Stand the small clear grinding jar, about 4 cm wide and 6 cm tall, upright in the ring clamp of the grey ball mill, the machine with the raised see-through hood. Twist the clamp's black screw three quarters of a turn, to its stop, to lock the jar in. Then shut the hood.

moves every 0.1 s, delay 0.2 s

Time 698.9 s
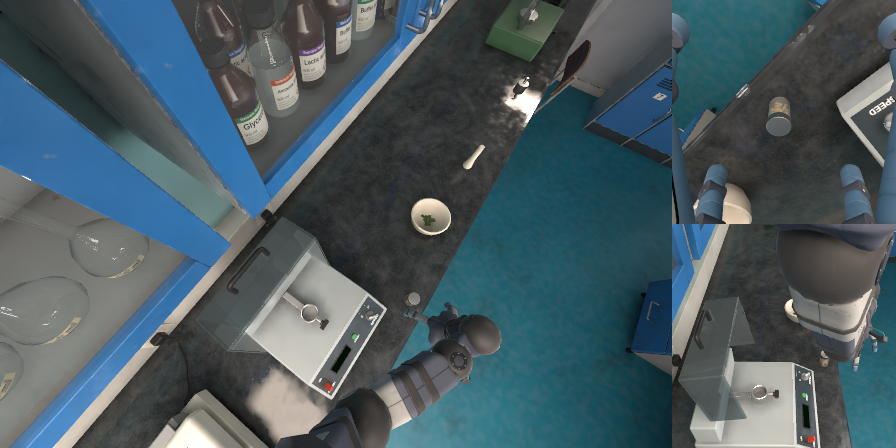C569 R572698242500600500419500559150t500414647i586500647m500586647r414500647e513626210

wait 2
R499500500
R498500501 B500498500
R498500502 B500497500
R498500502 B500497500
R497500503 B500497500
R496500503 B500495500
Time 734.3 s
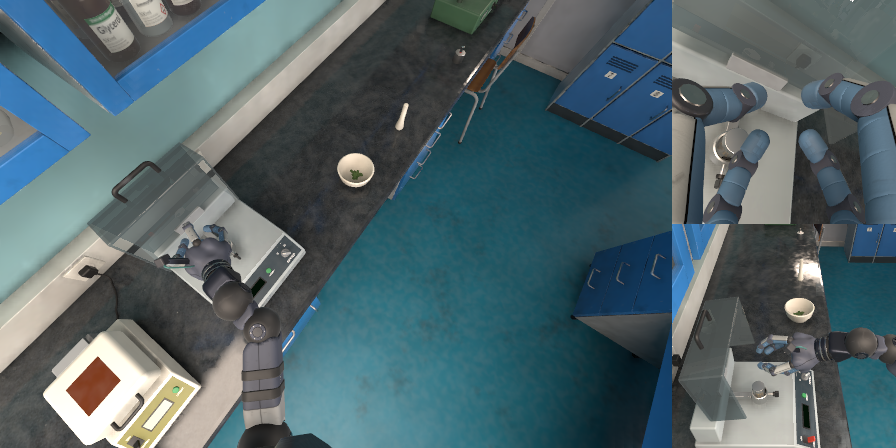C569 R417654299440544567577510563039t500473646i528500647m500528647r472500647e473638198

R487462508511496488500
R485466512510496487500
R484471514509495486500
R484476517508495485500
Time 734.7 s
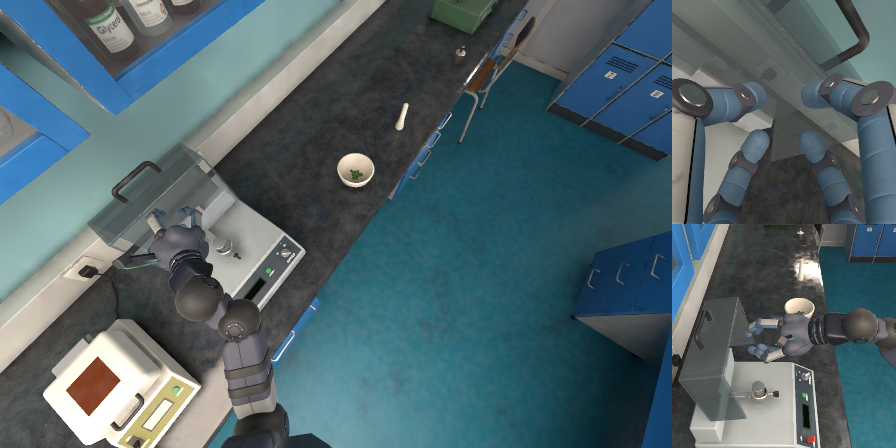C569 R411635301443542571571483568039t500473646i528500647m500528647r472500647e471637205

R483481518507494485500
R482487518505492486500
R483493518503490487500
R483498518502489487500
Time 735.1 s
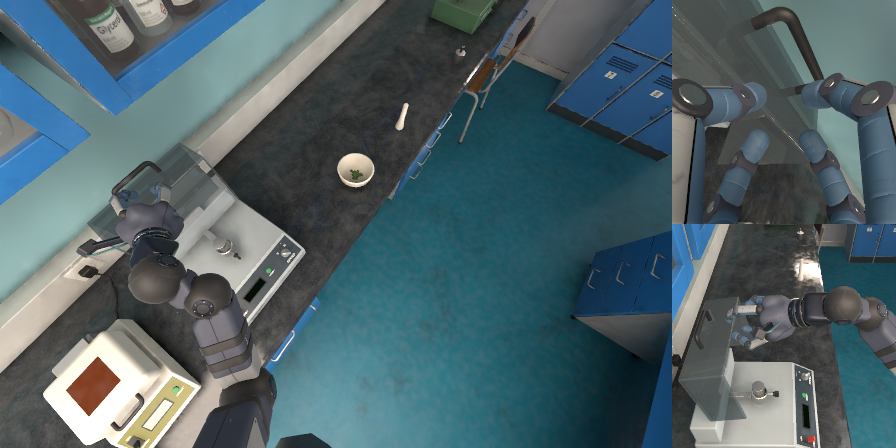C569 R404624309447545572559459570039t500473646i528500647m500528647r472500647e465632220

R484502518501488488500
R483505517500489489500
R485506517500491491500
R485508515500493494500
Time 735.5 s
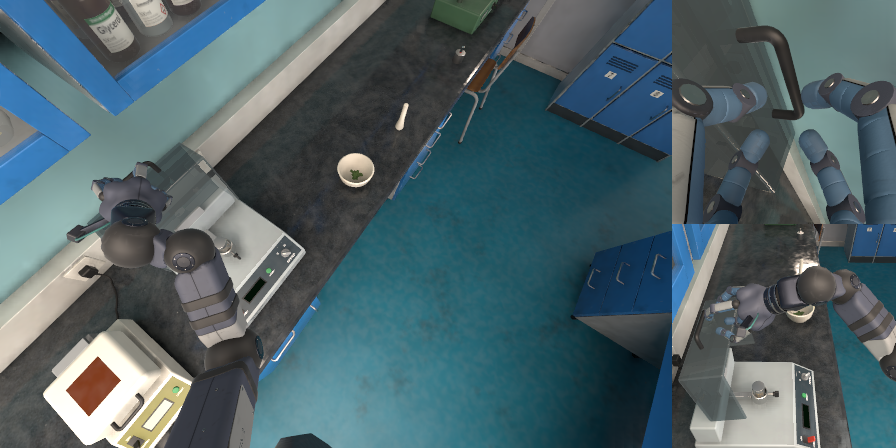C569 R397623316446553565537446576039t500472646i528500647m500528647r472500647e460623236

R487510514501496497500
R489510511501498499500
R492509509
R494506507
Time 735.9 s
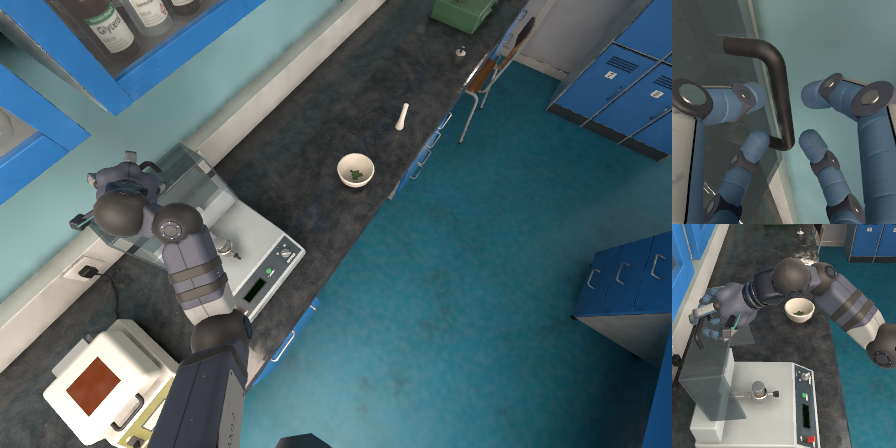C569 R390627323445559559523443579039t500472646i528500647m500528647r472500647e456619242

R497504503500501500500
R499502501
hold
R500501500r499499500
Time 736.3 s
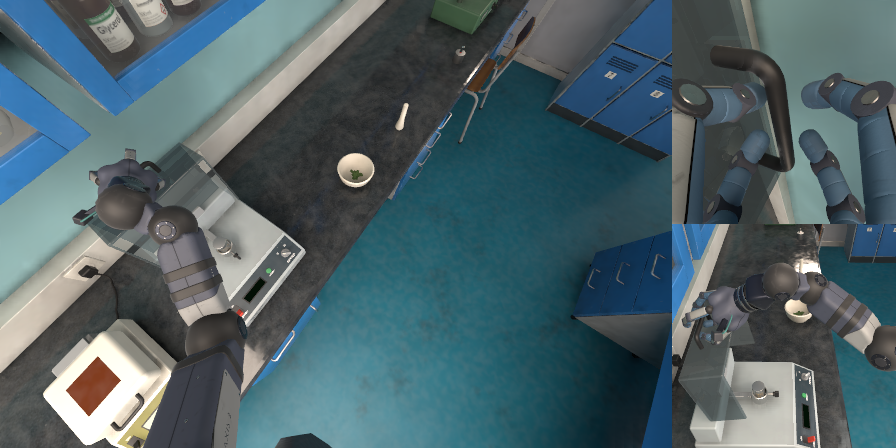C569 R387630326445559559523443579039t500472646i528500647m500528647r473500647e454618241

Rt500501500i498500500m500498500r501499500
Rt500504500i495500500m500494500r505499500
Rt500508500i491500500m500491500r508499500
Rt500510500i489500500m500489500r511499500
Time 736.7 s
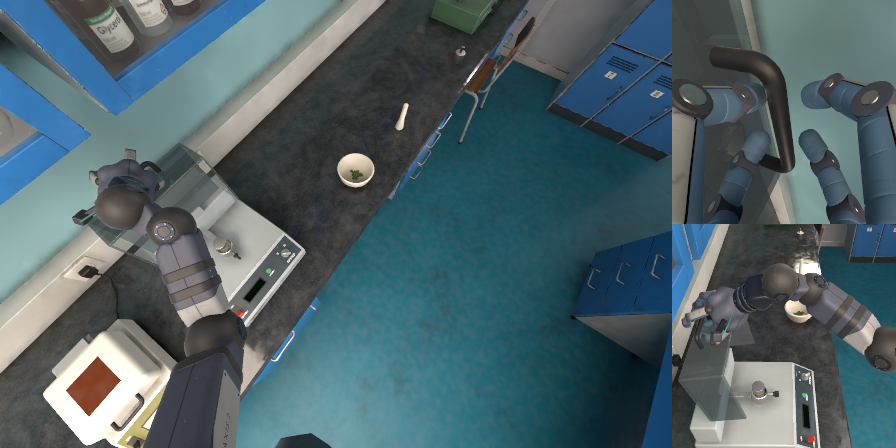C569 R387630327445559559523443579038t500473646i527500647m500527647r474501646e454618241

Rt500505500i495500500m500494500r505500500
Rt500504501i494500500m500495500r505500500
Rt500502499i495500498m500495498r504500498
Rt500510495i485500492m500485492r515500492
